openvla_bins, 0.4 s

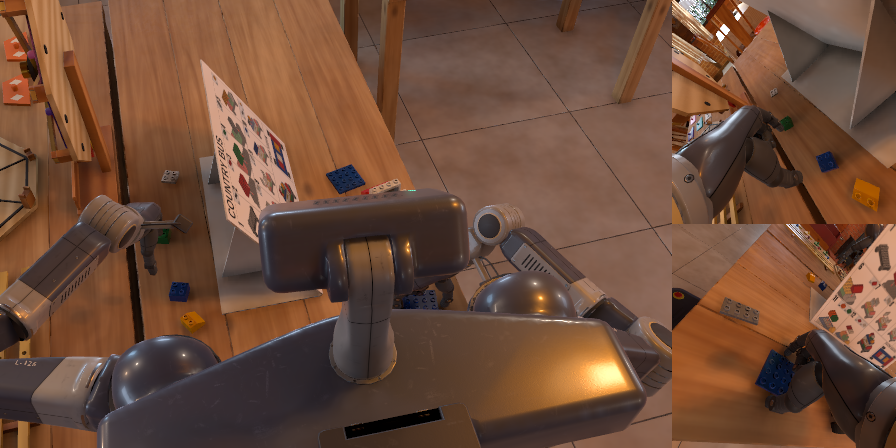R 157 148 1329, 0 63 77, -100 4 -4, 49, tips 15 2 124, 15 89 125, 6 43 74, -9 40 65, -21 39 59. L -326 45 1289, 0 64 77, 3 77 -64, 48, tips 15 -3 124, 15 -90 125, 6 -43 74, -10 -40 66, -21 -39 59. Base. Camera 1129, 0 -64 -77

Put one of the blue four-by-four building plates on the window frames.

128 128 128 128 128 128 80 129 137 115 128 116 114 128 128 128 128 128 128 128 128 128 128 128 128 128 128 128 130 128 128 128 128 128 128 128 128 128 128 128 128 128 128 128 128 128 128
